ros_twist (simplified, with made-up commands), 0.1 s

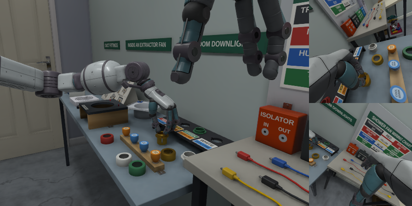R 552 -369 356, 0 0 -100, 100 0 0, 119, tips 21 -14 152, 30 130 154, 6 130 155. L 758 103 66, 2 -2 -100, -58 82 -2, 16, tips 21 -39 154, 30 -74 155, 5 -77 155. Base. Camera 332 -561 379, 49 83 -25, 86 -50 1

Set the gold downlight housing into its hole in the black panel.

right_twist: {linear: {x: 0.000, y: 0.000, z: 0.000}, angular: {x: 0.00, y: 0.00, z: 0.00}}
right_gripper: {position: 0.119}
right_thumb: {thumb_x: 0.000, thumb_y: 0.000, thumb_z: 0.000}
right_index: {index_x: 0.000, index_y: 0.000, index_z: 0.000}
right_middle: {middle_x: 0.000, middle_y: 0.000, middle_z: 0.000}
left_twist: {linear: {x: 0.004, y: 0.003, z: 0.116}, angular: {x: 0.00, y: 0.01, z: 0.22}}
left_gripper: {position: 0.002}
left_thumb: {thumb_x: 0.000, thumb_y: 0.000, thumb_z: 0.000}
left_index: {index_x: 0.000, index_y: 0.000, index_z: 0.000}
left_middle: {middle_x: 0.000, middle_y: 0.000, middle_z: 0.000}
cmd_vel: {linear: {x: 0.000, y: 0.000}, angular: {z: 0.00}}
